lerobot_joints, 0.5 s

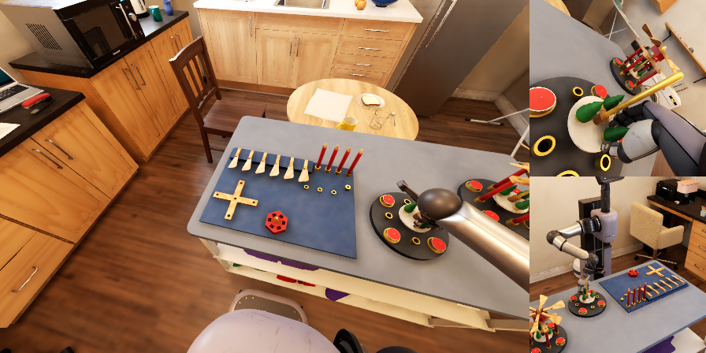R joints 110 81 56 115 -131 -86 108, 440 -389 74, 1 -2 -100, 37 -93 2, 21, tips 12 22 105, 20 55 105, 5 55 106, -9 36 46. Torso joints 743. Base. Camera 122 14 607, 58 14 -81, 23 -97 0
{"j1.pos": 109.5, "j2.pos": 81.0, "j3.pos": 56.1, "j4.pos": 115.0, "j5.pos": -130.9, "j6.pos": -85.8, "j7.pos": 108.5, "grip.pos": 26, "thumb_x.pos": 12.0, "thumb_y.pos": 21.6, "thumb_z.pos": 104.7, "index_x.pos": 19.7, "index_y.pos": 55.3, "index_z.pos": 105.5, "middle_x.pos": 4.6, "middle_y.pos": 55.0, "middle_z.pos": 105.8, "ring_x.pos": -8.8, "ring_y.pos": 36.1, "ring_z.pos": 46.5, "t1.pos": 742.8, "forward.pos": 0.0, "left.pos": 0.0, "turn_left.pos": 0.0}

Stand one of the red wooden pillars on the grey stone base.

{"j1.pos": 109.5, "j2.pos": 81.0, "j3.pos": 56.1, "j4.pos": 115.0, "j5.pos": -130.9, "j6.pos": -85.8, "j7.pos": 108.5, "grip.pos": 33, "thumb_x.pos": 11.9, "thumb_y.pos": 20.0, "thumb_z.pos": 104.7, "index_x.pos": 19.7, "index_y.pos": 58.5, "index_z.pos": 105.9, "middle_x.pos": 4.7, "middle_y.pos": 59.3, "middle_z.pos": 105.8, "ring_x.pos": -8.8, "ring_y.pos": 35.1, "ring_z.pos": 50.5, "t1.pos": 742.8, "forward.pos": 0.0, "left.pos": -0.2, "turn_left.pos": 0.0}
